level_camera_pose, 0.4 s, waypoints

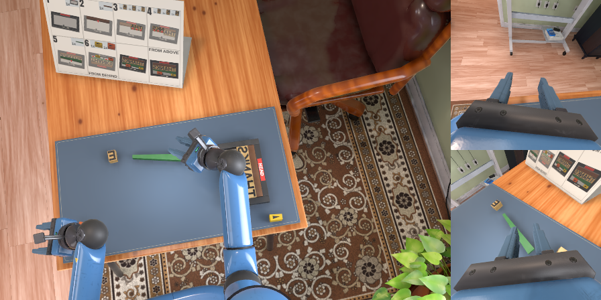R -135 1370 470, -70 58 42, 51 0 86, 31. L -497 1360 198, -79 62 4, 4 0 100, 54. Base. Camera 2211, 0 95 32, 100 0 0
R466843368430558542551500586031 L376840299421562504504500600054 B500500500

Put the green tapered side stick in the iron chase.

R444845366421561510513500599031 L376840300
